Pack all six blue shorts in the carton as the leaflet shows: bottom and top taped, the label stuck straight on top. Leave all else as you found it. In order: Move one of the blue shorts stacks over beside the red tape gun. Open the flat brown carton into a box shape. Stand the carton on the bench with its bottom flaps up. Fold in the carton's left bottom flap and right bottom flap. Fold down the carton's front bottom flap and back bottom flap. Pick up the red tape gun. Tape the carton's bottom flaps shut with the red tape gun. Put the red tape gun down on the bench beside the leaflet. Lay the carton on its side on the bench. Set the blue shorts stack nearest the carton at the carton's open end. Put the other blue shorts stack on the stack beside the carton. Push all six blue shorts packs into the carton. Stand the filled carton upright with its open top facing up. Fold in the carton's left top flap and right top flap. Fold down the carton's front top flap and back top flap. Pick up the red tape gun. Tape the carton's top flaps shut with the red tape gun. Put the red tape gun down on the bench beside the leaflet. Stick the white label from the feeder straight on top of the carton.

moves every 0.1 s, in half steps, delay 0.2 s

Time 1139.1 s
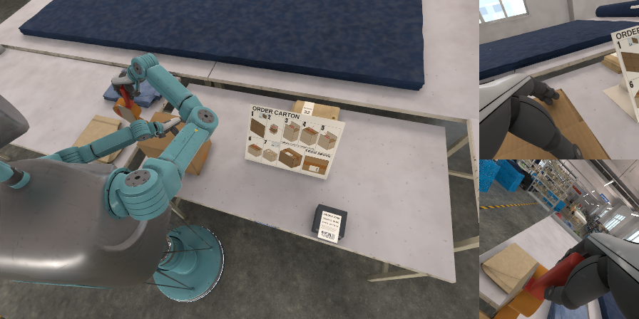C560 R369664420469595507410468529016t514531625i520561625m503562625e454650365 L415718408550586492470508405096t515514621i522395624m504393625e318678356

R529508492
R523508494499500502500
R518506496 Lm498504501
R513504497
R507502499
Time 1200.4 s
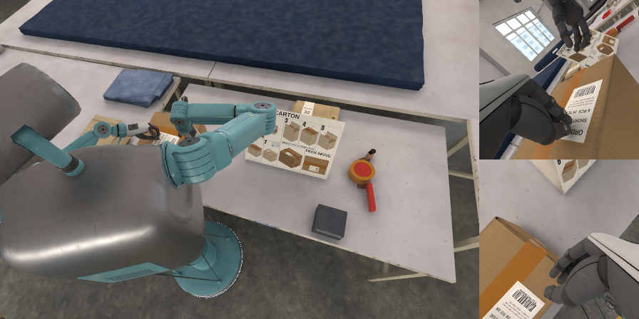C560 R416704394431567528564574480013t515533625i521561625m504561626e501654373 L377718406535593515415538465000t514460624i521451625m504449626e299672335

Lt501488494i499512495m500507497
Lt503479488i498519491m500510494
Lt505471482i497522487m501512493
Lt505473483i498521488
R499500502 Li499521488
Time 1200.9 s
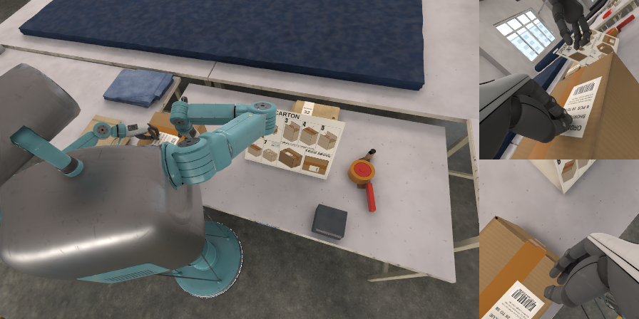C560 R416704393431567528564574480013t515533625i521561625m504561626e501654373 L377719406535592515415538465000t513454621i521451625m503451624e300673335

Lt506474485m503509496
L500510500t507474485
L500502500i499521488
L501488498m501510494
L499468497t507473485i498522488m500511494e485480508
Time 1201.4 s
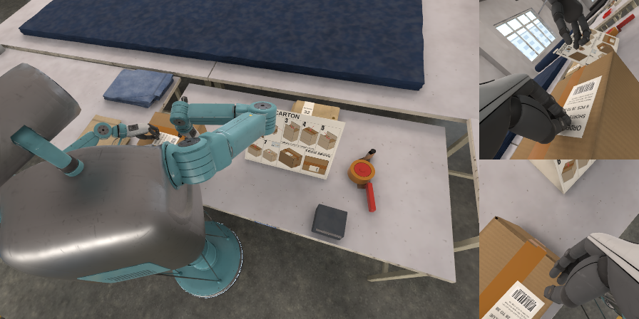C560 R416704393431567528564574480013t515533625i521561625m504561626e501654373 L377719407535592516415538465000t513453621i520452624m504451624e300673335

L496444500
L493428501t506474485i498521489
L492420503t503478487i498518490m497508495
L492424503t501485492i499513494m496505497
L495444502t501493496i500508497m496503499
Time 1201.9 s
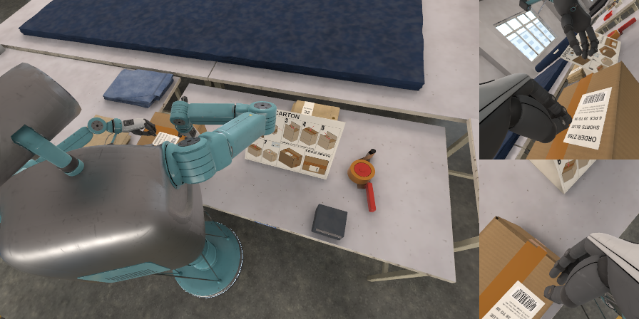C560 R416703394431567528564574480013t515533625i521561625m504561626e501654373 L376708406534593515414537465000t515453621i522450625m508450625e295668336

L497466501t500502499i499500500m499500500
L500486500t499508501i498494502m499498501
L499496502i500495502m500498501
hold
hold
